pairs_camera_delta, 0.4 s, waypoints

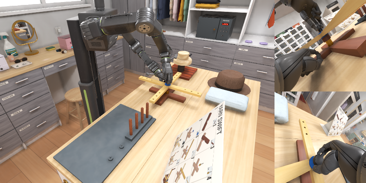R 204 -70 1064, 1 85 53, 11 53 -84, 32, tips 11 17 105, 20 61 106, 4 61 106, -8 34 48, -18 34 44. L 211 -28 1217, 23 97 8, -57 7 82, 0, tips 28 -66 79, 24 -92 102, 4 -33 54, -8 -32 49, -18 -32 46. Base. Camera 629, -1 -84 -54

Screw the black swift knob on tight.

R: position x=+0 y=+1 z=+1 rotation rx=+0.1 ry=-43.6 rz=-27.3 grip=+11 thumb thumb_x=+0 thumb_y=-6 thumb_z=+0 index index_x=+0 index_y=+6 index_z=+0 middle middle_x=+0 middle_y=+6 middle_z=+0 ring ring_x=+0 ring_y=+0 ring_z=+2 little little_x=+0 little_y=+0 little_z=+0 | L: position x=+0 y=+4 z=+3 rotation rx=+1.0 ry=-0.3 rz=+0.4 thumb thumb_x=+0 thumb_y=+0 thumb_z=+0 index index_x=-2 index_y=+15 index_z=+4 middle middle_x=+0 middle_y=+0 middle_z=+0 ring ring_x=+0 ring_y=+0 ring_z=+0 little little_x=+0 little_y=+0 little_z=+0
